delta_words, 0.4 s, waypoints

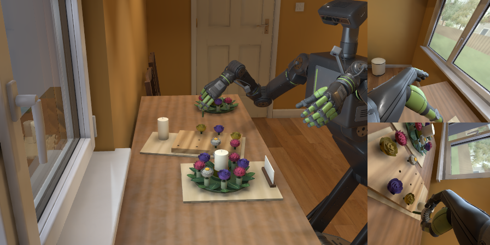R 88 593 1747, -58 77 26, -42 0 -91, 34, tips 15 23 124, 24 70 125, 6 72 125, -10 43 56, -22 42 51. L 344 396 1119, -84 53 7, 12 6 99, 96, tips 15 12 123, 21 -106 124, 4 -106 125, -13 -107 122, -28 -104 102. Base. Camera 1585, 0 36 93, 100 1 0

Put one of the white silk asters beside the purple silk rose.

R right 19 up 2 away 100 tipaway 0 close 15t500510498i499497499m500495499r500499500l501499501 L right 0 tipaway 0 B500500500
